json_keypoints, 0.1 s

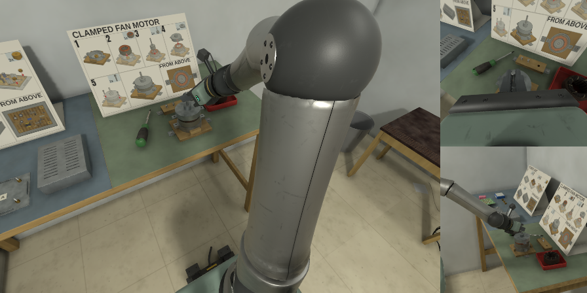R 574 -78 130, 71 44 -56, 53 -85 0, 7. Base. Camera 2 112 540, 59 -33 -74, -48 -88 0
{"arm": {"points": [489.5, -131.0, 196.5, 567.1, -66.8, 129.8, 581.4, -89.9, 129.8]}, "base": [0.0, 0.0, 0.000]}

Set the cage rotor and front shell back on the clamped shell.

{"arm": {"points": [488.7, -130.6, 183.5, 568.1, -69.3, 116.8, 578.6, -86.3, 116.8]}, "base": [-0.1, 0.0, 0.000]}
